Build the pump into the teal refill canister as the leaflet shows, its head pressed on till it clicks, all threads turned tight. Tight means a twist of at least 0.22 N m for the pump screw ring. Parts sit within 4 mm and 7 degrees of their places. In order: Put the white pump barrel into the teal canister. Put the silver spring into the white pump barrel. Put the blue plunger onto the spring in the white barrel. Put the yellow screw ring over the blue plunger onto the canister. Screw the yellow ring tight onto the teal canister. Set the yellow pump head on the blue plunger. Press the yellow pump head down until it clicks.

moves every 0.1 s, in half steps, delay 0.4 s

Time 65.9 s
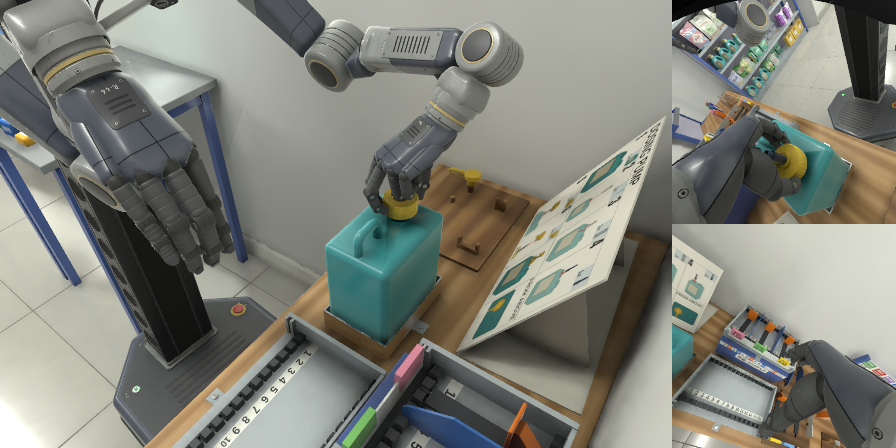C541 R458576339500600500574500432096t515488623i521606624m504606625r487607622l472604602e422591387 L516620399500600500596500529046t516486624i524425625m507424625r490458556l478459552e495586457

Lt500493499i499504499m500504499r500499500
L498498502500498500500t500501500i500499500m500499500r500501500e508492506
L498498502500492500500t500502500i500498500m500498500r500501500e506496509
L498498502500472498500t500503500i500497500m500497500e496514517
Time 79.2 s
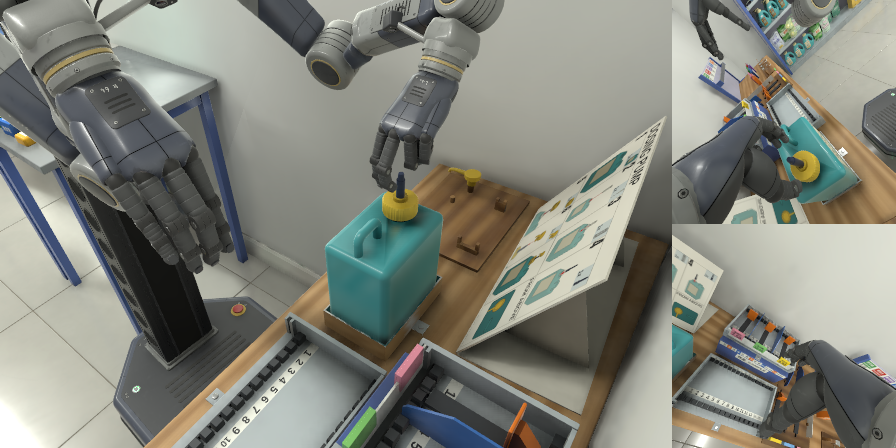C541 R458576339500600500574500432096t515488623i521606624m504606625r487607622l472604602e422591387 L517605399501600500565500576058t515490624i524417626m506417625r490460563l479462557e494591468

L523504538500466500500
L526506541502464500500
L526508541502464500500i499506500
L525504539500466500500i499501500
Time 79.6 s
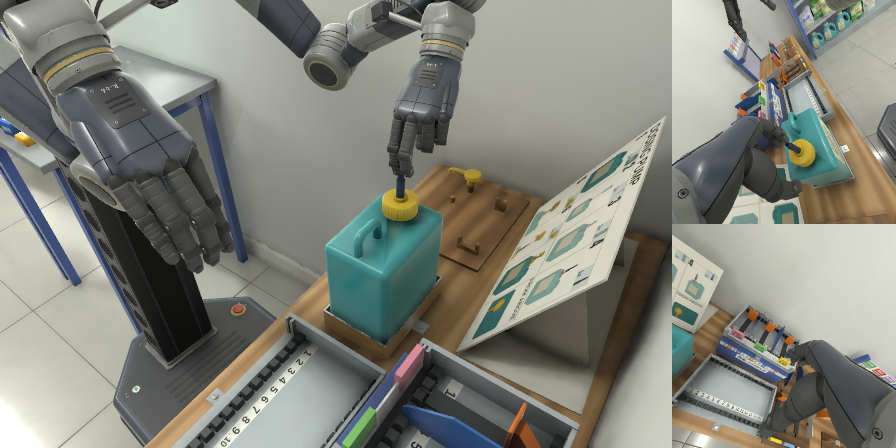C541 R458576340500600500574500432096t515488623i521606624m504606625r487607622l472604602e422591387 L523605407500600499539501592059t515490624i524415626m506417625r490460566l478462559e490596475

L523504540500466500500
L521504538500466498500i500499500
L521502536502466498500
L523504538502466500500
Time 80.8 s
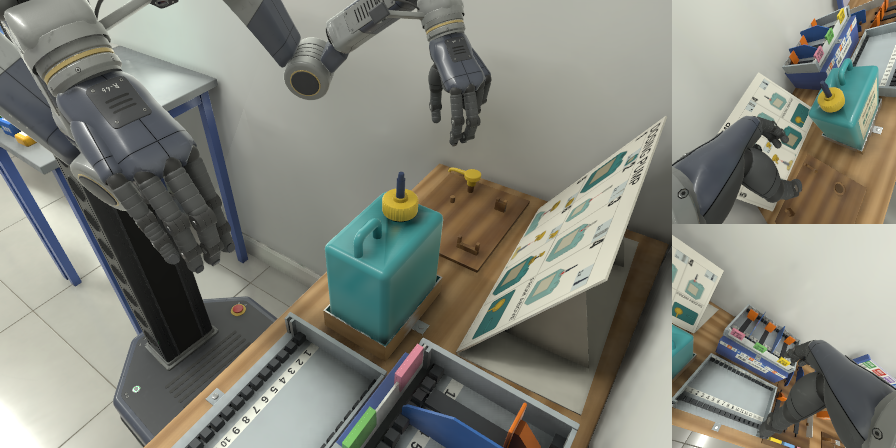C541 R458576340500600500574500432096t515488623i521606624m504606625r487607622l472604602e422591387 L539608431500600500463500593058t515490624i524417626m506417625r490460566l478461560e480604485

L521506536500466500500
L520508534500466500500
L520508532500464500500
L519508530500464500500
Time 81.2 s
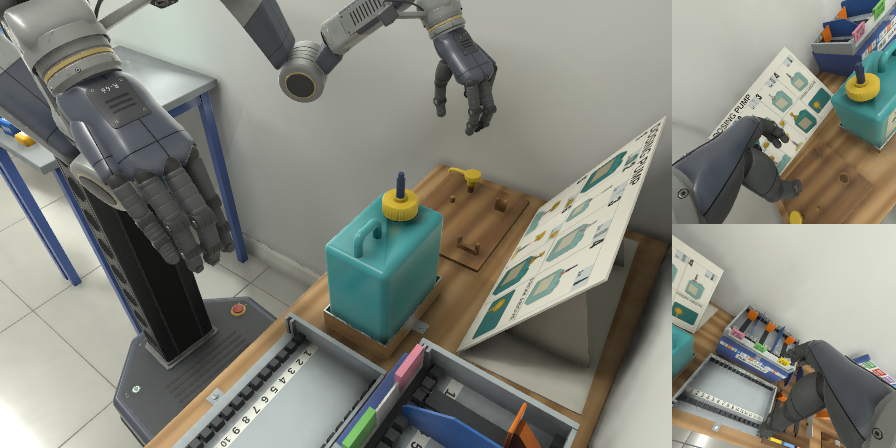C541 R458576340500600500574500432096t515488623i521606624m504606625r487607622l472604602e422591387 L545610440500600500440500580058t515490624i524417626m506417625r490460566l478461560e477606486

L517512529502466500500
L517514529502466500500
L516514527500466500500
L514514526500466498500
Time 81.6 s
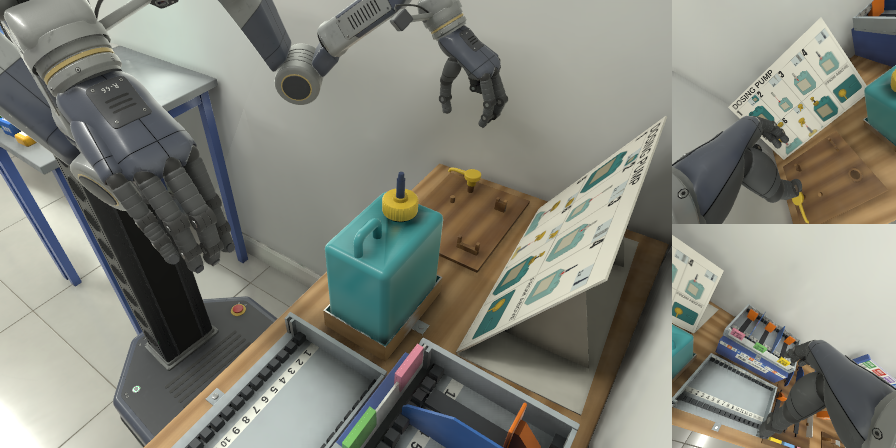C541 R458576340500600500574500432096t515488623i521606624m504606625r487607622l472604602e422591387 L551612449500600499418500558058t515490624i524417626m506417625r490460566l478461560e474608486

L512518526500466498500
L514518524500466500500
L513520522502464500500
L513524522502466500500
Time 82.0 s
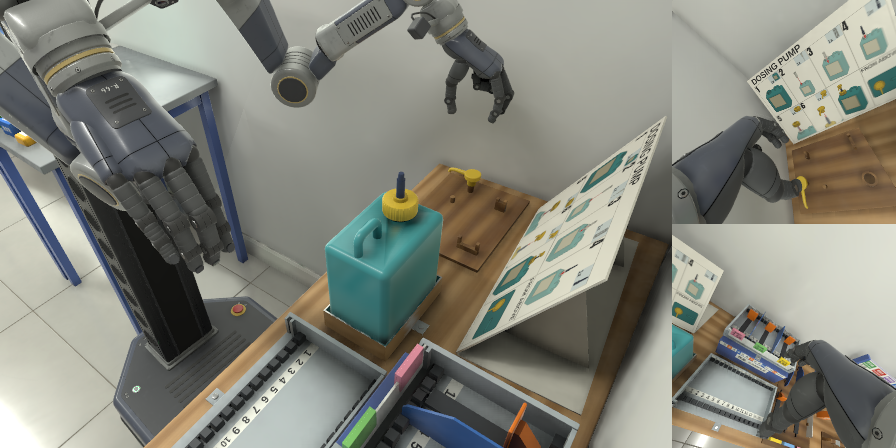C541 R458576340500600500574500432096t515488623i521606624m504606625r487607622l472604602e422591387 L555615454500600500407500537058t515490624i524417626m506417625r490460566l478461560e473609485

L517544529500478500500
L523566538500490500500
L521584536
L514592526
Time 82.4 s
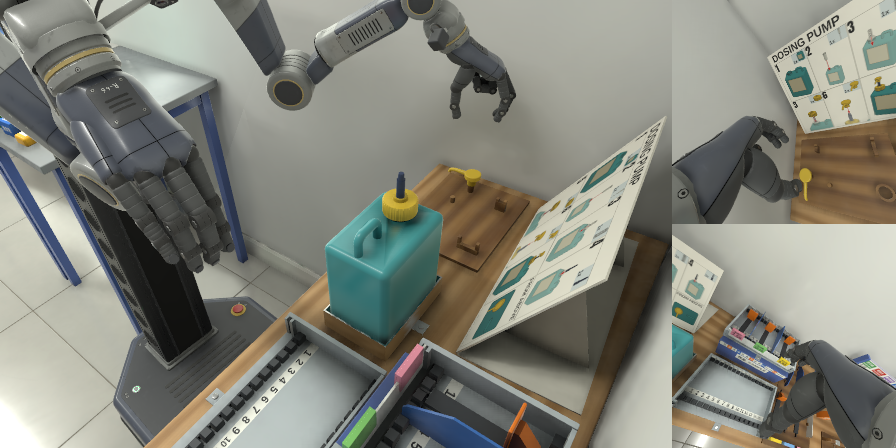C541 R458576340500600500574500432096t515488623i521606624m504606625r487607622l472604602e422591387 L559620460500600500400500508058t515490624i524417626m506417625r490460566l478461560e470610484

L507586515500500498500
L502574508
L498554502
L498536500
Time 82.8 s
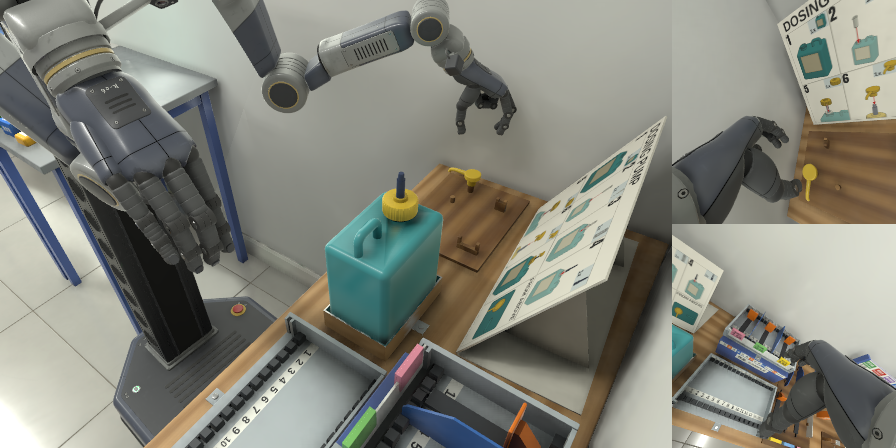C541 R458576340500600500574500432096t515488623i521606624m504606625r487607622l472604602e422591387 L564636467499600500400499500058t515490624i524417626m506417625r490460566l478461560e466612484

L496518499
hold
hold
hold
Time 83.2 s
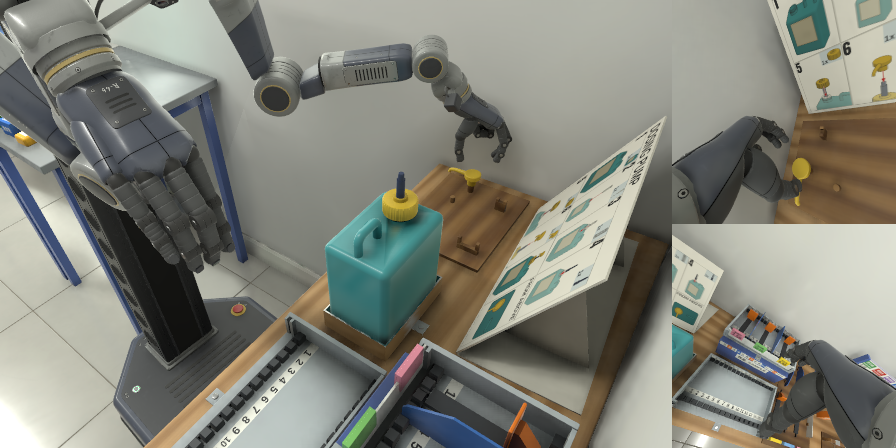C541 R458576339500600500574500432096t515488623i521606624m504606625r487607622l472604602e422591387 L565651469500600500400500500058t515490624i524417626m506417625r490460566l478461560e463613484

L494514501t500496500i500504500m500504500
L491532504t500495500i500505500m500505500
L491534504i500505500
L494528501t500490499i500504499m500504499r500500499l501500499
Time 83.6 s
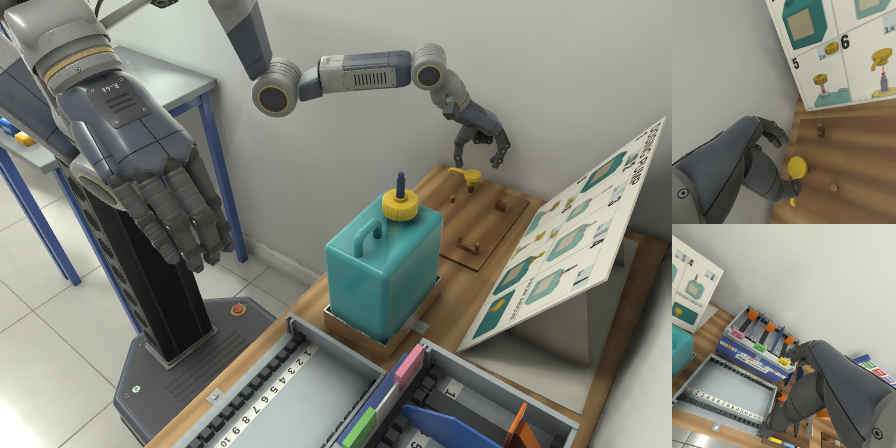C541 R458576340500600500574500432096t515488623i521606624m504606625r487607622l472604602e422591387 L565653469500600500400500500058t515490624i524417626m506417625r490460566l478461560e463613484

L496516501t499499500i500501500m500501500r500499500l501500500
hold
L498498500r500500501
Lt500501500
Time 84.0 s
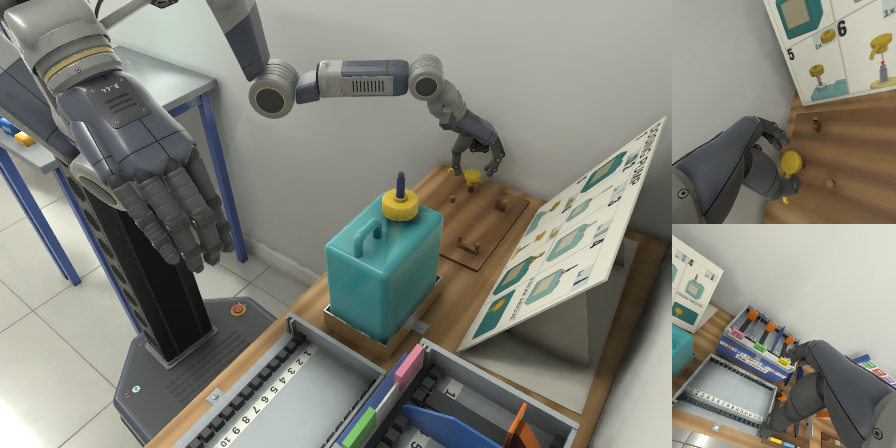C541 R458576340500600500574500432096t515488623i521606624m504606625r487607622l472604602e422591387 L564660469500600500400500500045t516483624i524423625m506422625r490460566l479461559e461613484

Lt500496500i500505500m500504500
Lt500495500m500505500
Lt500495500i500506500m500505500
Lt500496500i500506500m500505500
Lt500496500i500506500m500505500
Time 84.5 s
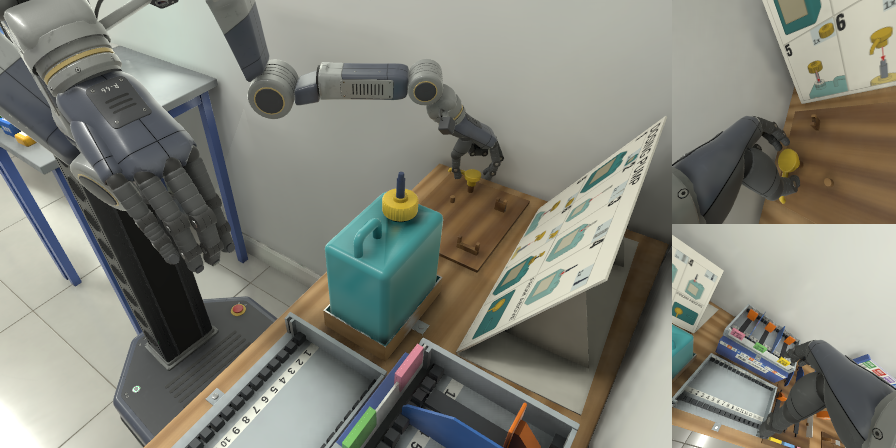C541 R458576340500600500574500432096t515488623i521606624m504606625r487607622l472604602e422591387 L564661469500600500400500500047t515484624i524422626m506422625r490460566l479461560e461613484

Lt500496500i500506500m500505500
Lt500501500i500501500m500505500
Lm500505500
Lt501490498i499506499m500503499r500500499
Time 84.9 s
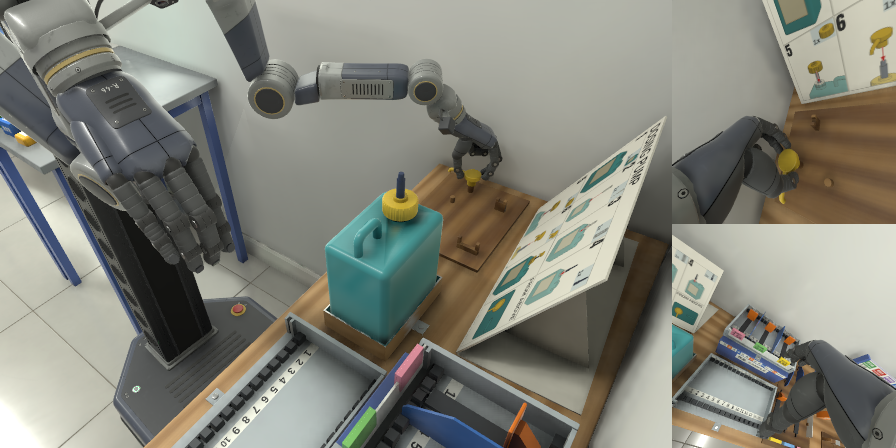C541 R458576340500600500574500432096t515488623i521606624m504606625r487607622l472604602e422591387 L564661469500600500400500500034t515479624i524429626m506429625r490460566l479461560e461613484

Lt502475493i498513496m500508496r500500497l500500498
Lt503469490i498515495m500511494l500500497
Li498515495r500500497
Li498516495m500512495r500500497l501500497
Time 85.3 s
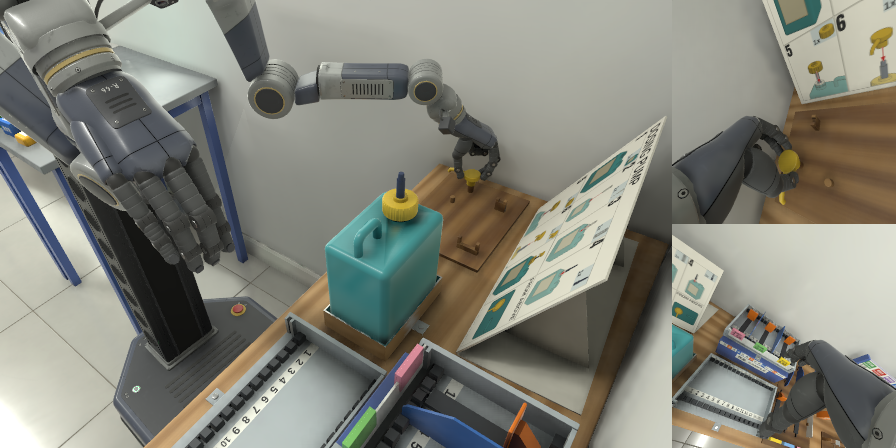C541 R458576340500600500574500432096t515488623i521606624m504606625r487607622l472604602e422591387 L564661469500600500400500500031t515479625i524432626m506433626r490460566l479461560e461613484

Lt503471490m500513495r500500497
Lt503470490r500500497l501499498
L498494500t503469489i497517495m499514495r500500497l500500498
L498472500t503468489l500500498
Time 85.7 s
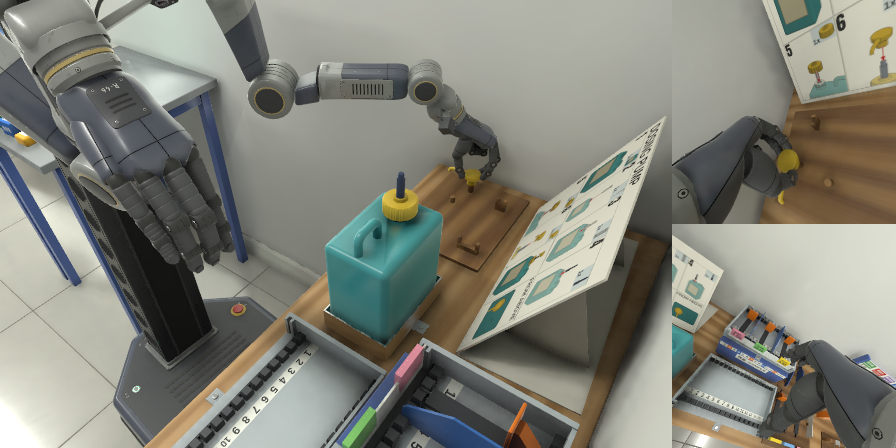C541 R458576340500600500574500432096t515488623i521606624m504606625r487607622l472604602e422591387 L564661469500600500400500500027t515476624i524434625m506434624r490460563l479461557e461613484

L498444498t503468488i497518494r500499498l500500498
L495418497t504467488m500515494r500499498l500499498
L492404494e520494508
L489398488t504465486i498520493m500516493r499499499l500499499
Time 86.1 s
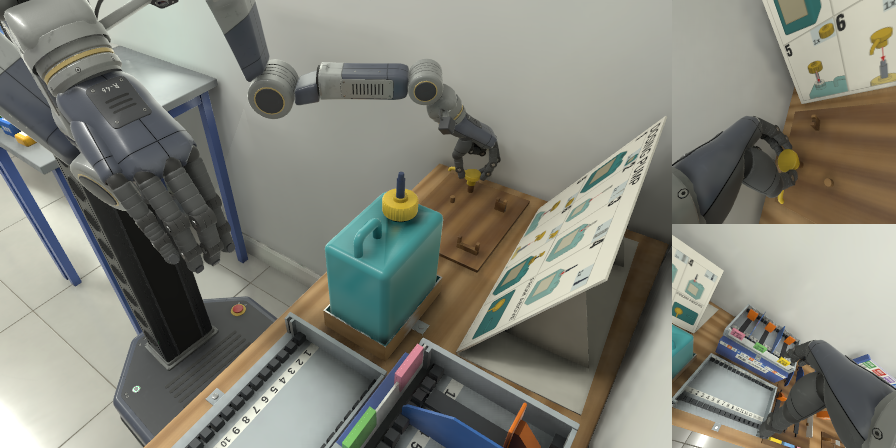C541 R458576340500600500574500432096t515488623i521606624m504606625r487607622l472604602e422591387 L564660469500600500400500500026t515475624i524434626m506434625r490460559l479460554e461613484

L486398483t505462484i497521492m499518492l500499499
L480400474r500499499
L476402466r500498499
L470408458
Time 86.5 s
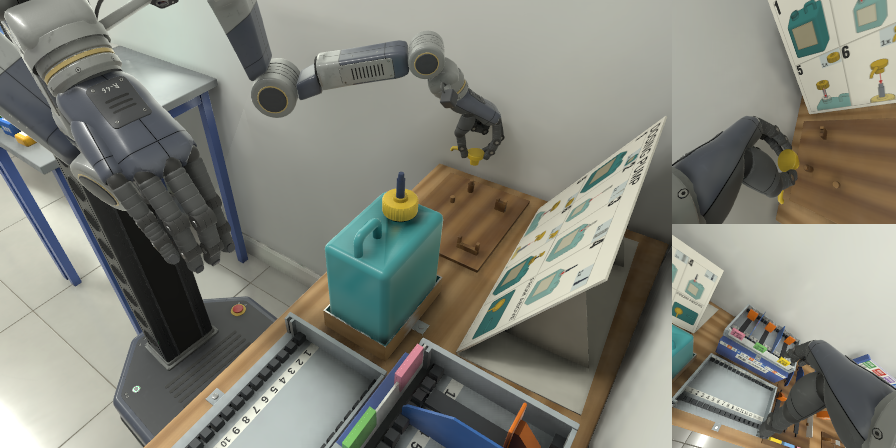C541 R458576340500600500574500432096t515488623i521606624m504606625r487607622l472604602e422591387 L563644469500600500400500500026t515475624i523434626m506434625r491459557l479460552e463613484

L464414451
L460422443
L457430436
L451440429
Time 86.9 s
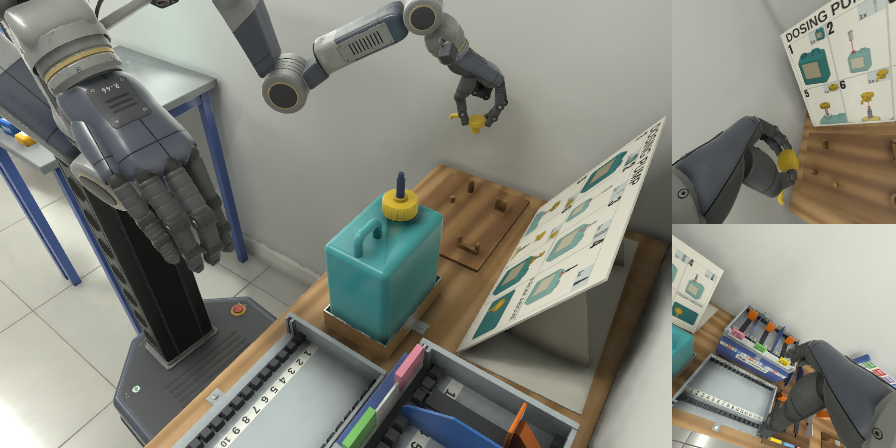C541 R458576340500600500574500432096t515488623i521606624m504606625r487607622l472604602e422591387 L559620462500600500400500500026t515475624i523434626m505434625r490458556l478459551e471610483

L448448424e529480473
L445458420e526482470
L443466421e520482463
L442472417t504463484
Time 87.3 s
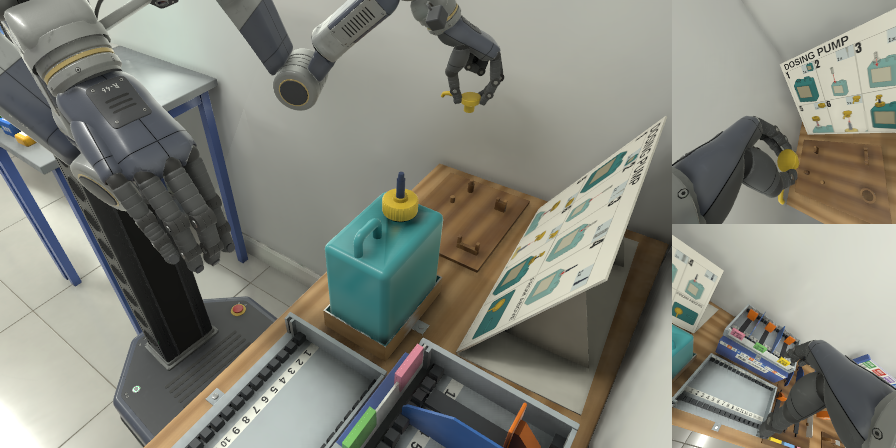C541 R458576340500600500574500432096t515488623i521606624m504606625r487607622l472604602e422591387 L552605451500600500400500500026t515475624i523434626m505434625r490457556l478459551e476607479

L442478417
L448484424e497490441
L453488431e467500417
L451490429e443502402
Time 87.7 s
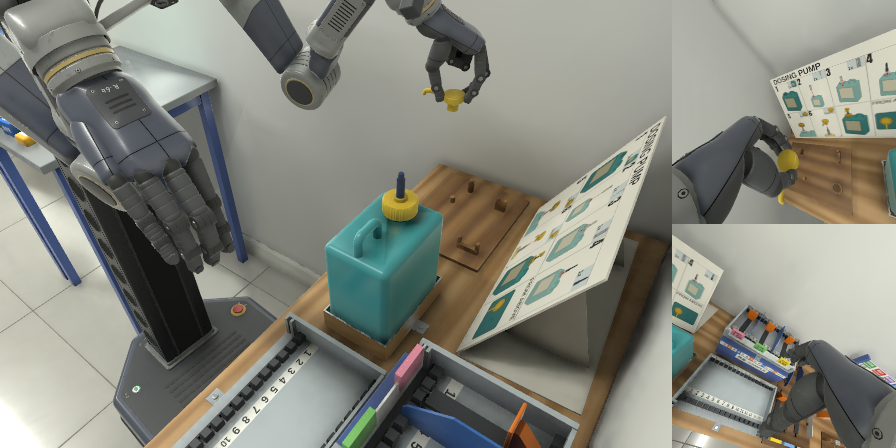C541 R458576340500600500574500432096t515488623i521606624m504606625r487607622l472604602e422591387 L540596434500600500400500500026t515475624i523434626m505434625r490457556l478459551e481603472

L443490423500498500500e436496406
L446494426e442492423
L456506440e457496454
L470518460t503463485
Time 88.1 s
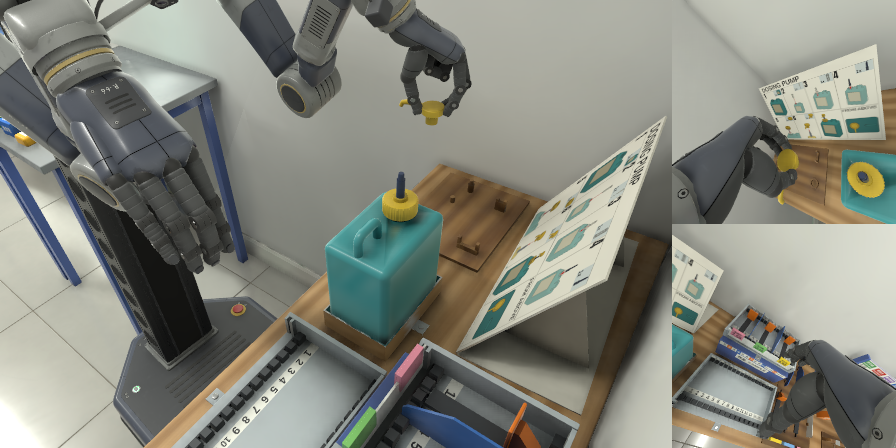C541 R458576339500600500574500432096t515488623i521606624m504606625r487607622l472604602e422591387 L529592416500600500400500500026t515475624i523433626m505434625r490457556l478459551e479601458

L488526484
L498524498
L498512502
hold
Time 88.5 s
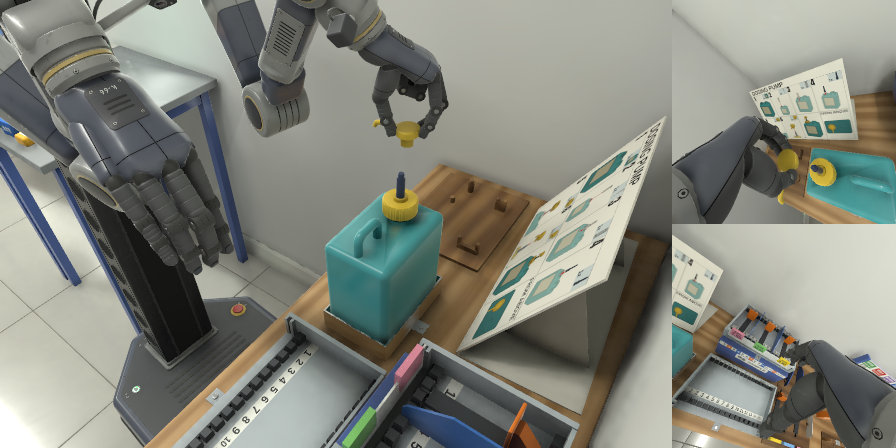C541 R458576339500600500574500432096t515488623i521606624m504606625r487607622l472604602e422591387 L517592400500600500400500499026t515475624i523434626m505434625r490457556l478459551e465601442

hold
hold
L498502502500502500500
L498508502
